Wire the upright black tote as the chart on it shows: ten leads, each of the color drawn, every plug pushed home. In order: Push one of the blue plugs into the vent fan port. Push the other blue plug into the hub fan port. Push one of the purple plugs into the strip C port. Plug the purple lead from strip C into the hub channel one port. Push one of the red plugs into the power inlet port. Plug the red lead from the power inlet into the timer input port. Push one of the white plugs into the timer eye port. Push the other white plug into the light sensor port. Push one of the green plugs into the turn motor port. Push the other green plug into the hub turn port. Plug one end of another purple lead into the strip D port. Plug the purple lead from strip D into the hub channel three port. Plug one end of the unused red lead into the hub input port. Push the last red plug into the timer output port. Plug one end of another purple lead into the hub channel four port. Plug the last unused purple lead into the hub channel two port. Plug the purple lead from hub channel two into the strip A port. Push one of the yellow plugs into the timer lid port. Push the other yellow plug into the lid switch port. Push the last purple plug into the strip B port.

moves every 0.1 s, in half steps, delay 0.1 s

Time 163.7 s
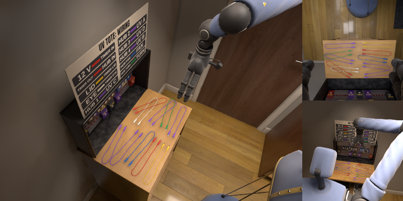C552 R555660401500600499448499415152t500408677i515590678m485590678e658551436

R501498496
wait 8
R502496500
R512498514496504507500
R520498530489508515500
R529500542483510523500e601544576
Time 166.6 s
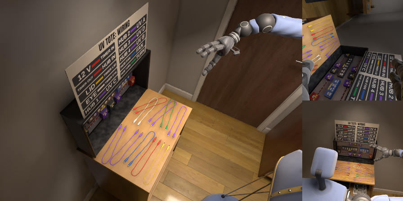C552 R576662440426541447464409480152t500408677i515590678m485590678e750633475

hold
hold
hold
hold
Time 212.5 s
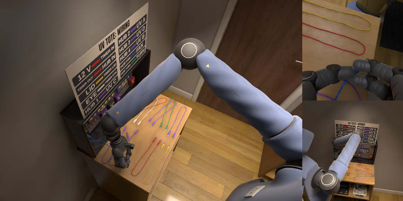C552 R484765349527594478471486405000t500491658i515509659m485508659e544618400

R497448503494436526500e514422482
R493450506496432526500e517430485
R489456513498430525500e524458504
R486462518500428527500e524464504
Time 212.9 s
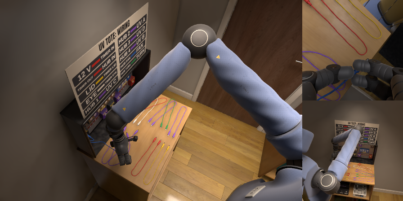C552 R483756351519597485514482403000t500491658i515509659m485508659e548602398

R484468520502426524500e521466501
R484470518506426523500e520476507
R482474519508426523500e517476504
R483478521509426520500e520490514
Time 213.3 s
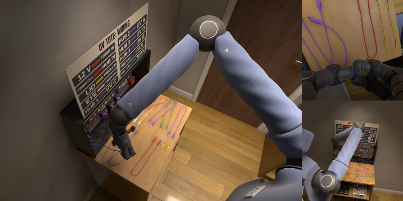C552 R479748356504600494570493429000t500491658i515509659m485508659e553595399

R483480521513426519500e516488508
R483480521515426519500e520492514
R484478520516426517500e517494512
R484480520520426514500e516484504
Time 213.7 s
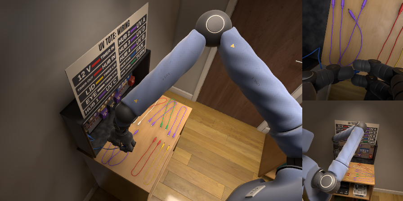C552 R475744361491600502597509477000t500491658i515510659m485508659e557591401

R484480518522426513500e507472488
R482482519526426512500e514490507
R482480519528428512500e520508524
R484482520529428509500e526524537
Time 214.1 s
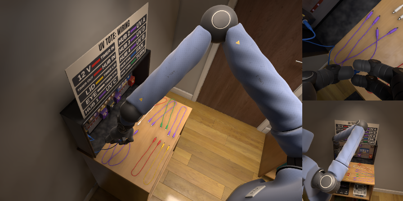C552 R471741366478597510592517534000t500491658i515510659m485508659e561587401

R485480522531430509500e526530539
R483480523534430506500e518512522
R481480521538430505500e513512519
R478482520540432504500e512510516
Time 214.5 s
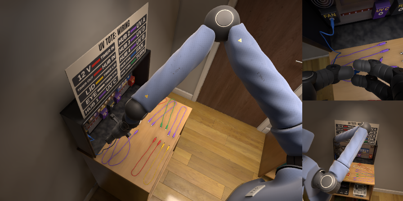C552 R467737372465592518561508579000t500491658i515510659m485508659e565590407

R477486522542434502500
R473488525544436501500e506506509
R471492526546438501500e504522517
R468500529548440501500e496516507
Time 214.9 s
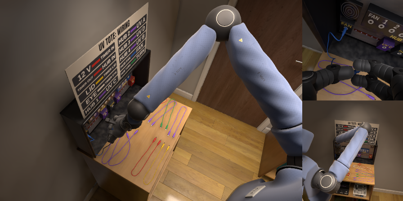C552 R461734378453585525516481597000t500491658i515510659m485508659e567590408

R460510531549440498500e481506488
R454518530547446497500e470508481
R444528532533466498500
R439534536516484500500
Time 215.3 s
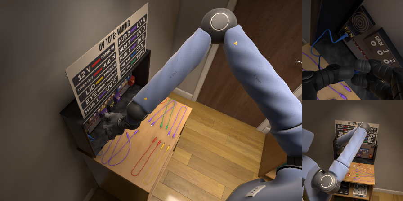C552 R451737385443576531478449583000t500491658i515510659m485508659e563591406

R446532532
R463522524
R482510509
R494500500i500499500
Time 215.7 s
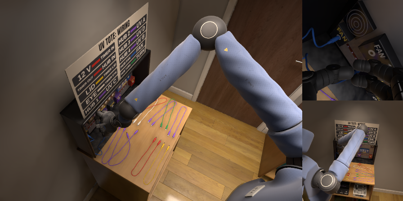C552 R441743392442575532474446580000t500491658i515510659m485508659e558598405

hold
hold
Rt500502499
hold
R497500497499500502500
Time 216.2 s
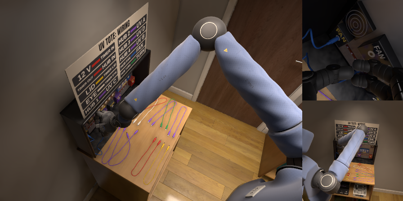C552 R441743392441575532475446580000t500491658i515509659m485508659e557599405

R495500497499502502500
R491502496497502503500
R491500496
R492498500
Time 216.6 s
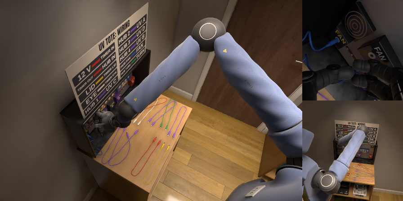C552 R440744392440574531476447582000t500491658i515509659m485508660e557600406

R492496502
R492496502
R494496500
R494498500
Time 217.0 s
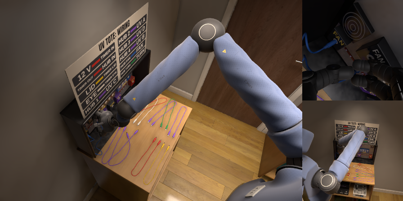C552 R438744393440574531476447582000t500491658i515509658m485508660e557601406

R492498502
R500498498m500498499
hold
hold
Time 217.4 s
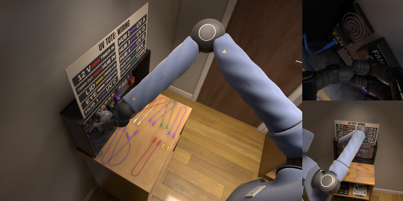C552 R438744393440574531477447582000t500491658i515508658m485508660e557602406

hold
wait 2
R503496495500502498500
R504498493
R500502485
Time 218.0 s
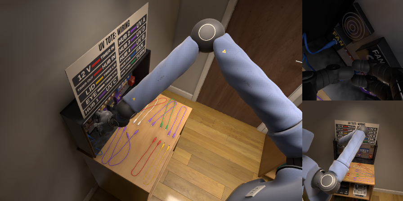C552 R438744393441574531477447582000t500491658i515508658m485508660e557601406

R496506483
R491502488
R491498496
R492490502
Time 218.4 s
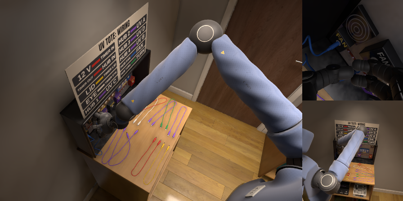C552 R437745391441575531477448582000t500491658i515508658m485508660e555602405

R493484504
R495482503
R494488501
R496492499
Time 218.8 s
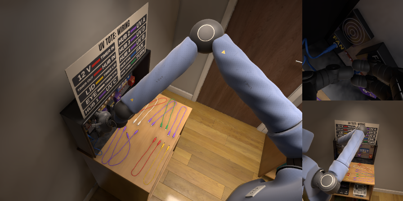C552 R436743391441575531477448582000t500490658i515508658m485508660e555601404

hold
hold
R500486498500506508500
R505480497498512515500
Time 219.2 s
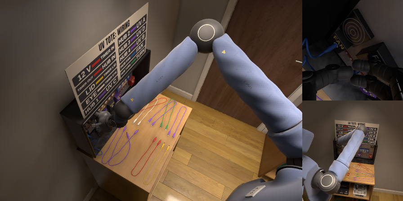C552 R436743391441575531477448582000t500490658i515508659m485507660e555601404

R506478499497512519500
R502482500497512521500t500504498
R500484500496514524500
R498486499496514524500
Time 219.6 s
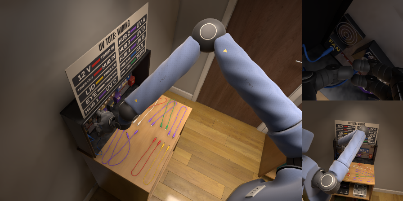C552 R438740391435568535491448585000t500490658i515508659m485508660e558602407

R498486499496512524500t500505498i500499500m500497499
R498488500495510522500
R493492504498506515500t500506497i500498499m500496498
R485496508500504506500
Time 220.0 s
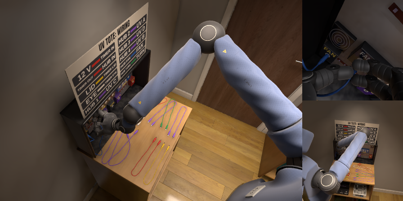C552 R438737391428558538507451587000t500490659i515508659m485508660e560606411

R483498506
R485498506500500500500t500507496i500499499m500495498
hold
Rt500508496i500498499m500494498
